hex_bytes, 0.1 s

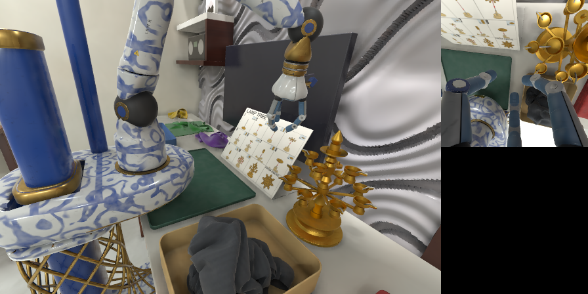R 187 160 571, 0 98 21, 4 21 -98, 44, tips 0 -43 147, 20 12 147, -20 12 147. Base. Camera 1255, 1 39 92, 100 -4 0

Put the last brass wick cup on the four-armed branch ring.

7227228C38177C169AB1A800800800800800800800800800800800800
